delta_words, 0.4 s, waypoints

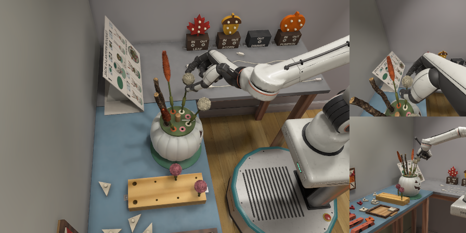R 71 698 666, -69 72 9, 2 -11 99, 31, tips 21 30 177, 21 102 178, 10 63 95, -14 58 85, -31 57 76. Base. Camera 1057, 2 81 59, 100 -3 0

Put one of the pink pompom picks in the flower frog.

R right 11 up 13 near 3 tipaway 0 open 9t500493500i500507500m499500508r500500505l501499507 B500500500
